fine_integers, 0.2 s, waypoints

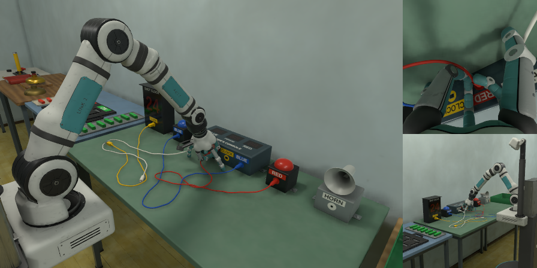R 677 31 26, 44 6 -90, 89 12 44, 0, tips 0 -1 135, 89 -29 145, 14 3 126, -7 4 136, -89 -29 145. Base. Camera -67 -647 582, 65 64 -41, 70 -71 2
67676,3095,2573,18420,21082,4869,0,0,-135,13477,8922,-2930,14479,1407,323,12619,-693,408,13559,-8916,-2914,14488,0,0,0

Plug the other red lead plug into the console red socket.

67633,3117,2593,18477,21035,4838,1030,0,1862,11075,9222,-3030,14380,204,-90,11897,906,-1295,11357,-9217,-3014,14388,-31,7,0
